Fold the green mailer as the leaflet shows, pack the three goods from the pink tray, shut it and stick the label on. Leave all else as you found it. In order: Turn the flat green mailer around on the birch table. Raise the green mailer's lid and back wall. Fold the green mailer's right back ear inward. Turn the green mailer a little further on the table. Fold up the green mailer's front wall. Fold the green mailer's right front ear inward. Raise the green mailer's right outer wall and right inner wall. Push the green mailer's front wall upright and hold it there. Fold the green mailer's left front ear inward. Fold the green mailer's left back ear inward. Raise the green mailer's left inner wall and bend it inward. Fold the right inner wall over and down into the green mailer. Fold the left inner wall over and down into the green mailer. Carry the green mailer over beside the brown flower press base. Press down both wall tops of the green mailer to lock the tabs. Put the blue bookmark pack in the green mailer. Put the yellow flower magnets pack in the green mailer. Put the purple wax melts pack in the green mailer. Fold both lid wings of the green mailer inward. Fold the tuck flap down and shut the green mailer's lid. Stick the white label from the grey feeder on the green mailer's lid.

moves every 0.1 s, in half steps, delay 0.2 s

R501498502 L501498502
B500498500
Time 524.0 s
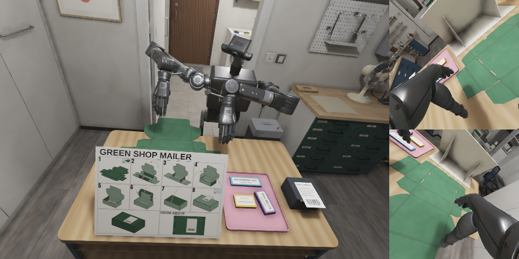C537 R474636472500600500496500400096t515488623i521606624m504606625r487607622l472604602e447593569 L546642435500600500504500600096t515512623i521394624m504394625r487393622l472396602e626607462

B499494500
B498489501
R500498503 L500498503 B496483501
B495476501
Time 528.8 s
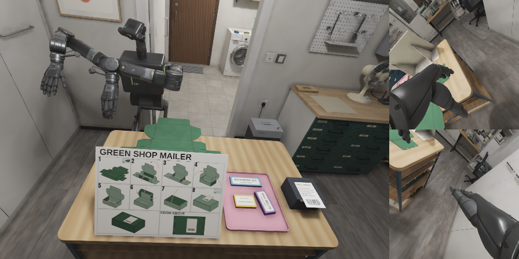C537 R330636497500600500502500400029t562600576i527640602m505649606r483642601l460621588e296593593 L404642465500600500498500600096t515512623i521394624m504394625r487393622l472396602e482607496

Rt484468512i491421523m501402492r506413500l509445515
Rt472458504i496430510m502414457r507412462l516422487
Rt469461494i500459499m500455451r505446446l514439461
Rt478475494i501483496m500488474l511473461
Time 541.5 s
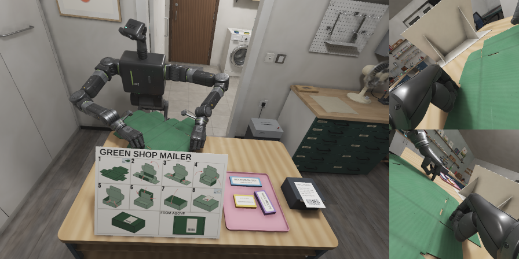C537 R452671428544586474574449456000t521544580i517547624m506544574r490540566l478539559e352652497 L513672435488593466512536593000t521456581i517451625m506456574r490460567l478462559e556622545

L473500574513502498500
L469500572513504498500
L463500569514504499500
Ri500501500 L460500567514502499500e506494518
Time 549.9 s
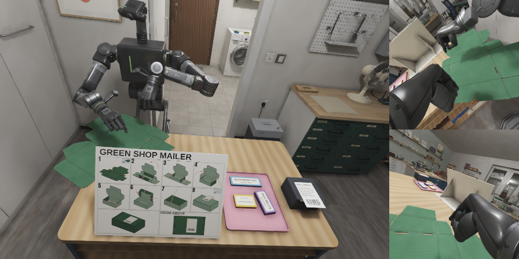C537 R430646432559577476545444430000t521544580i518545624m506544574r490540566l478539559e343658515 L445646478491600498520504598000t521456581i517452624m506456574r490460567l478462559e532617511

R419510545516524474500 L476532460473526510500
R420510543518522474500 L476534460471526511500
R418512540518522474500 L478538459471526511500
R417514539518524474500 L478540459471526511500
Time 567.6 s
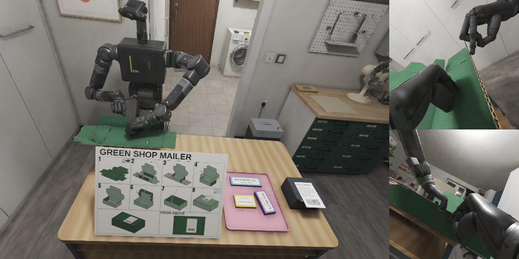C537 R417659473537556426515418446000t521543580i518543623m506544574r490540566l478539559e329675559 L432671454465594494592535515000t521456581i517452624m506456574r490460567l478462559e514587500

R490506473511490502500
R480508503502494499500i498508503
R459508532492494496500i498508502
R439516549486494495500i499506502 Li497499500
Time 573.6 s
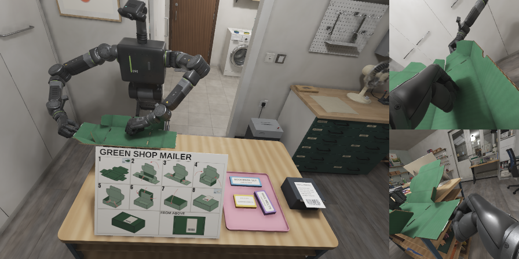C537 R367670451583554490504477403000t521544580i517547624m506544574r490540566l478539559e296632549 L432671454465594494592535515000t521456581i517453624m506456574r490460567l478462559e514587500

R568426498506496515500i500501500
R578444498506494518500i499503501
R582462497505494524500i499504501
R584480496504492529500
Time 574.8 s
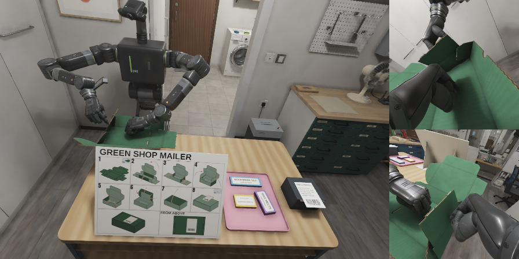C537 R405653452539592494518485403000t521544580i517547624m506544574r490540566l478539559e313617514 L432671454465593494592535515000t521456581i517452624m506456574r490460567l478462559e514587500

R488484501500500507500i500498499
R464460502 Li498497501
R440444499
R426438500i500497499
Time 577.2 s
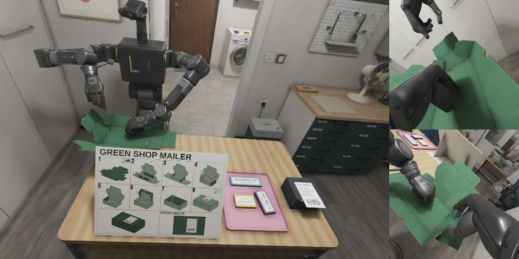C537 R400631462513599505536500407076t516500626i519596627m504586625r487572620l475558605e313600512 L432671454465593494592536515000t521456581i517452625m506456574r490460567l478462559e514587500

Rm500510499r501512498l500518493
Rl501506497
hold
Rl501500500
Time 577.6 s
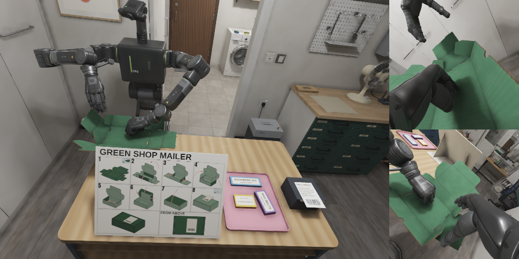C537 R400631462513599505536500407096t515489623i521606624m504605625r488605622l472603603e313600512 L432671454465593494592536515000t521456581i517452625m506456574r490460567l478462559e514587500

Rt500499500l500501500
hold
hold
hold
R508508507501502502500t500501500i500497501m500498500r500498500l500499501
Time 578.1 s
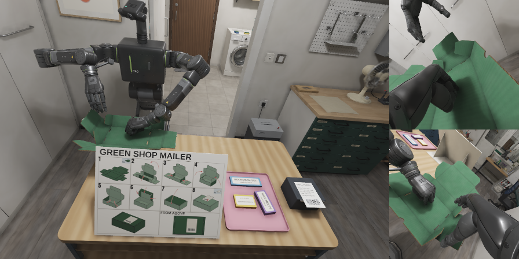C537 R400631462513599505536500407096t515487623i521606624m504606625r487607621l472603603e313600512 L432671454465593494592536515000t521456581i517452625m506456574r490460567l478462559e514587500

R519518519t500505501i500494501m500494500r500494500l500497502
R532532531499504506500 Li498498500
R541542539499504508500t500507502i500496501m500499501
R546550543500506510500t500502500i499500500m500499500
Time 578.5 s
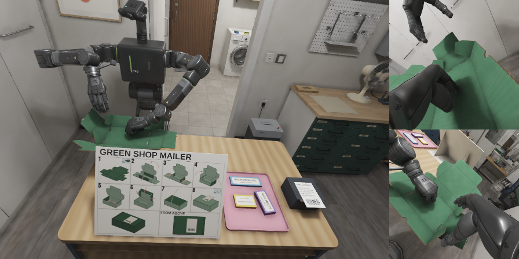C537 R403635465511599504534500406095t515491624i521600625m504601625r488602621l472601604e315601510 L432671454465593494592536515000t521456581i517452625m506456574r490460567l478462559e514587500

R544556540500506510500t500501500
R536566533500506510500t500499500e544516468 Li498498500
R528572524500504510500e536522474 Li498497500
R519574513501504509500e532530479
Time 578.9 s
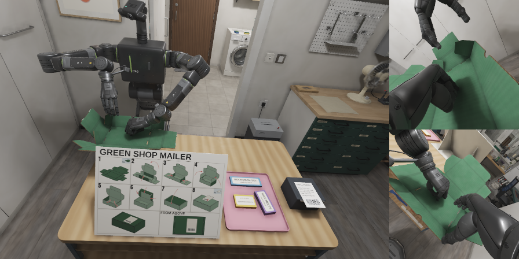C537 R411646474504600503530502405092t515494624i521600625m504600625r488601621l472600605e323603504 L432671454465593494592536515000t521456581i517453624m506456574r490460567l478462559e514587500

R511568505500504507500i501500500e522532486
R505558494
R502542486 Li498496500
R500520473
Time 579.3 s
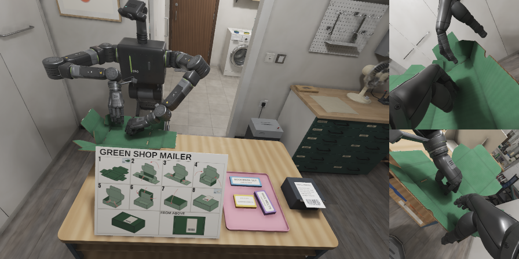C537 R414661475499600503528504404092t515493625i521600625m504600625r488601621l472600605e328610501 L432671454465593494592536515000t521456581i517453624m506456574r490460567l478462559e514587500

R499500461 Li498495501
R500488453
R499482451 Li498494501
R499486448t499505501 Li498494501
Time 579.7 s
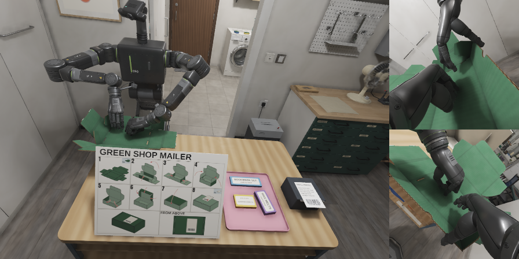C537 R415662468499600504528504404096t515490624i521600625m504600625r488601621l472600605e329611500 L432671454465593494592536515000t521456581i517452624m506456574r490460567l478462559e514587500

R498492450 Li498493501
R499506461t499506501e505496496
R498520477t499506501 Li497492501
R498530494500500500500
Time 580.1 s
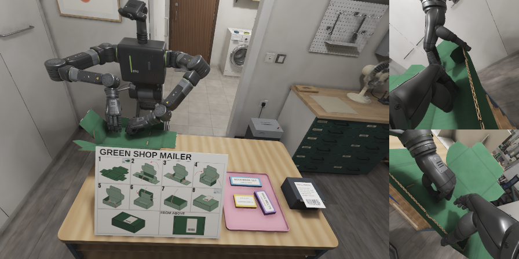C537 R415660459499600504528504404094t515491624i521600625m504600625r488601621l472600605e331609499 L432671454465593494592536515000t521456581i517452625m506456574r490460567l478462559e514587500

R498536507504500502500t499509502 Li497492501
R498530514510500503500t499511503 Li497492501
R498520521515500504500t499511503
R497516527518500504500t499509502 Li497492501
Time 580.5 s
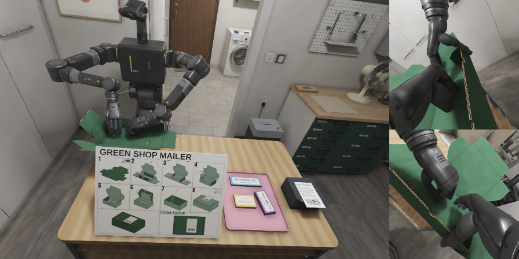C537 R415665461498600507527507404094t515491623i521600625m504600625r488601621l472600605e331611499 L432671454465593494592536515000t521456581i517451625m506456574r490460567l478462559e514587500

R497514530518500504500 Li497491501
R496516525512500503500
R495518516508500501500t500500501
R494524512t500498500m500498501 Li497490502
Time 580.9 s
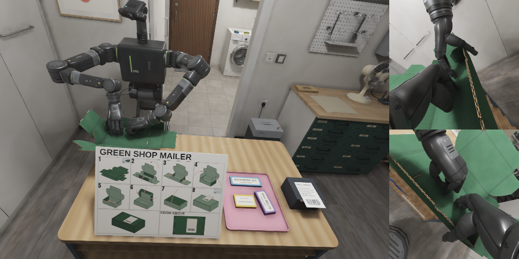C537 R414668467495598517527518405087t514499625i521600625m504602624r488601621l472600605e332612499 L432671454465593494592536515000t521456581i517451625m506456574r490460567l478462559e514587500

R494526509t500498500
R495526506t501499500m500494503
R495526506
Rt501499499i499500500m501493503
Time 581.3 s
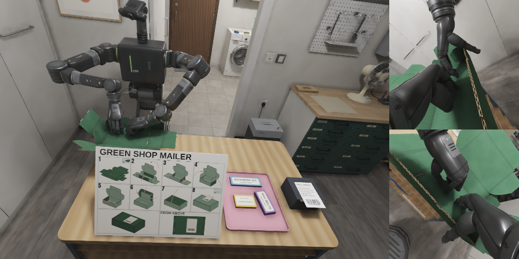C537 R414668467496599516527516405092t515496625i521600625m504604623r488601621l472600605e332613499 L432671454465593494592536515000t521456581i517450625m506456574r490460567l478462559e514587500

Rm501492504
Rt500499499m501491504 Li497490502
R495524506512500503500m501491504
Rm501491503
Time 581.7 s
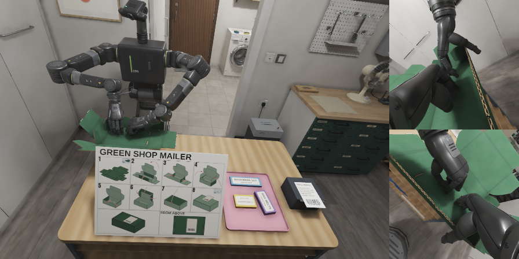C537 R414668467496599515527515405093t516494624i520600625m503604624r488601621l472600605e331613499 L432671454465593494592536515000t521456581i517450625m506456574r490460567l478462559e514587500

Rt499499500m501490504
Ri501500500 L496520501
Rt499500500m501489503 L496508501e503504500
Rm501489503 L496488501e512498506
L500454500502496499500i497490501e522478516
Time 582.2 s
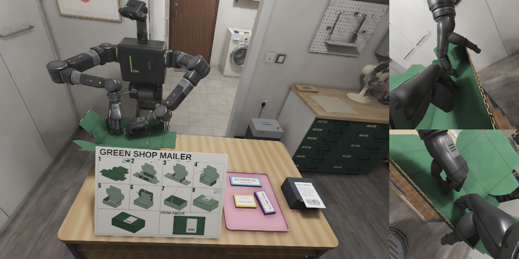C537 R414668467496599514527515405095t515492624i521600625m504603625r488601621l472600605e332613499 L433671454465594494592535515000t521456581i517449625m506456574r490460567l478462559e514587500

L511422505500490503500i499497500
Rt499502501m500490503 L530414518496482508500i501505499
L550426531495474511500i501507498
L569442541496468515500i501505499
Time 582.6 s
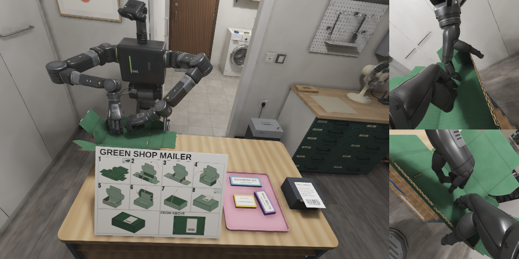C537 R414668466496599514527515405094t515492624i521600625m505601625r488601621l472600605e332612499 L434661455465593492591536519000t521456581i516445626m506456574r490460567l478462559e522581506

Rm500489502 L581456550495464516500
Rt500503500 L583472556495464516500
L581484560495466516500i500501500
Rt500503500 L577496565495466516500
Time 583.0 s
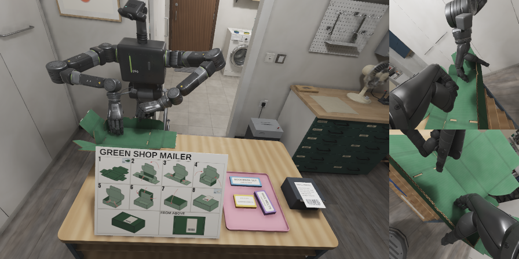C537 R414668467496599514527515405094t514492624i521600625m504602626r488601621l472600605e332612499 L448650464459589479580546538000t521456581i517452625m506456574r490460567l478462559e545584526

L569508564496468515500
Rt500501501 L547516547495476511500
Rm501489502 L527522530498482507500
L517524520499486506500
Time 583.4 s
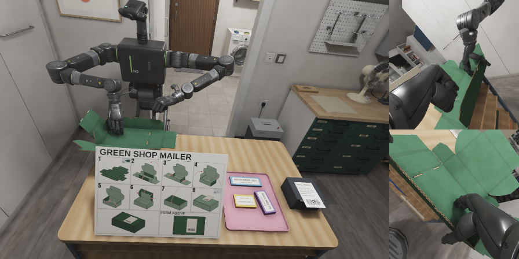C537 R415668466496599514527515405091t515495624i521600625m504601625r488601621l472600605e332612499 L464649476455583466564556553000t521456581i517452624m506456574r490460567l478462559e560602551

L517522517499488506500
L520524517499488506500
Rm500487502 L515532511499486506500e503524528
L511544502498484507500e500522510
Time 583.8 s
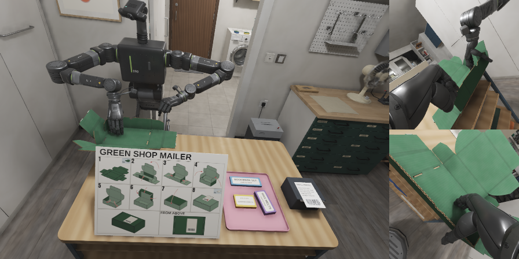C537 R414668467496599515527515405093t515493625i521600625m504602625r488601621l472600605e332612499 L468653481456580460556560558000t521456581i517452624m506456574r490460567l478462559e562610561

L508548494496484508500e496530501
Rt501502500 L505548489498486507500
L501542474498492504500
L499532458501496502500
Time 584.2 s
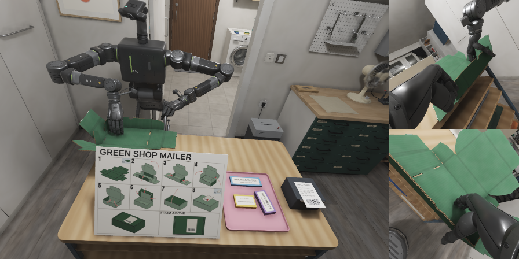C537 R414668467496599515527515405093t515493625i521600625m504602625r488601621l472600605e332612499 L471662481457577454546563562000t521456581i517452624m506456574r490460567l478462559e562616562

Rt500500499m501486501 L498514450504498499500
Rm501487502 L496496446508500497500
Rt500499500m501487502 L489486451514502495500
L484482457518502494500
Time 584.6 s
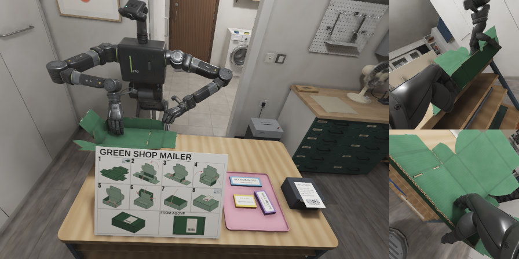C537 R415668466496599515527515405091t516495624i521600625m504601625r488601621l472600605e332612499 L471667473457577453543563565000t521456581i517453624m506456574r490460567l478462559e560620555

Rt499499500 L480480465521502492500e486448436
L477480472523502491500e483434436
L473478477525502490500e478426437
Rt499501501 L465474479529504489500e464414427
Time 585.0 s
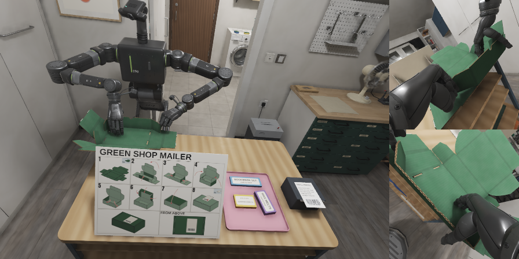C537 R414668466496599515527515405093t515493624i521600625m504601625r488601621l472600605e332612499 L468665465460585465547552571000t521456581i518454624m506456574r490460567l478462559e557610542

L454472484533504488500e447390417
Rm500487503 L441472491535504487500i500498501e427378417
Rt500503501e503504498 L433476500534502485500e417390424
L436486507527502490500i500498501e433430445
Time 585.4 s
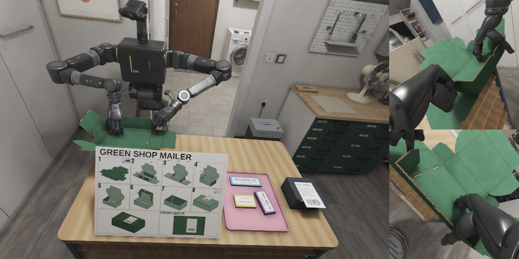C537 R414668466496599515527515405095t514491624i521600625m504601625r488601621l472600605e332612499 L461660462466593485553532579000t521456581i517453624m506456574r490460567l478462559e547589526

Rt501504501 L445488513518502494500e456474463
L473484510510500497500i499498500e486496488
L500466500504498502500e508494511
L529456479501492509500i499500500e528502529
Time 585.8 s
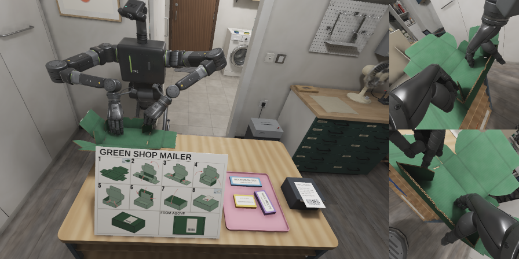C537 R414668466496599515527515405093t515493624i521600625m504601625r488601621l472600605e332612499 L450658464472596502555515582000t521456581i517452625m506456574r490460567l478462559e537581518

Rt500502500 L546462461503486515500e541532532
L556480447507482522500i501504499e543556528
Rm500486502 L558498438507478527500i500502499e535562521
L559514432507474530500i500501500e522556513
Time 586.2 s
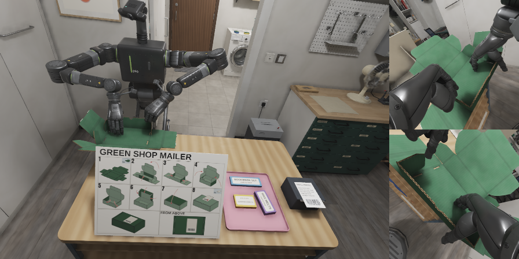C537 R414668466496599515527515405091t515495625i521600625m504601625r488601621l472600605e332612499 L456650459465594502549516586000t521456581i517451625m506456574r490460567l478462559e544586524

Rt500500499 L558524433507474530500
L556530434506474528500
Rt500499500 L556536437506474528500
L550538436507474530500
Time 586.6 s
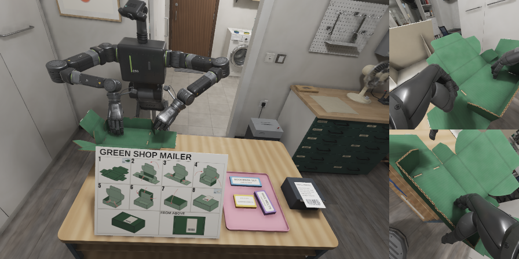C537 R415668466496599515527515405090t515495624i521600625m504600625r488601621l472600605e332611499 L468653444446584499529520594000t521456581i517452625m506456574r490460567l478462559e548599526

Rm501488503 L547542436507474530500
L534546441506478525500
L516550444504482519500
L487546458502488513500
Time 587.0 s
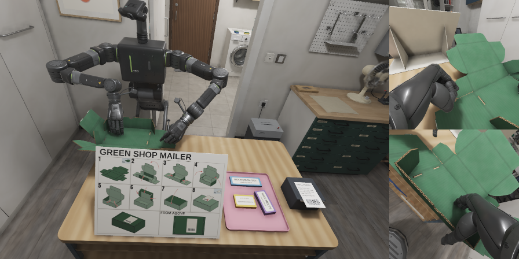C537 R415668466496599514527515405093t515492624i521600625m504600625r488601621l472600605e332611499 L478661431431572491507519598000t521456581i517452625m506456574r490460567l478462559e547615526

L455532476
Rt499501501 L448502501499498498500
L460472524497500492500e505428484
Rt499502501m500488502 L469450540495500489500
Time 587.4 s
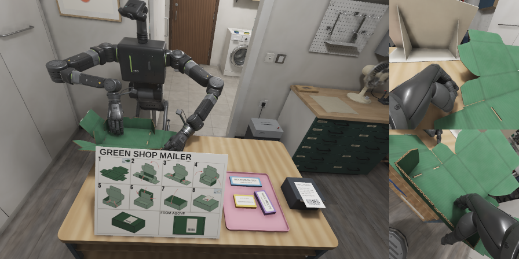C537 R415668466496599514527515405093t515493624i521600625m504600625r488601621l472600605e332611499 L474669423426566488499517598000t521456581i517452625m506456574r490460567l478462559e541621520

L463444544495502486500
Rt500504501 L445446540495504486500
L431460531493504483500i500501500
Rm501489502 L424476518493504483500
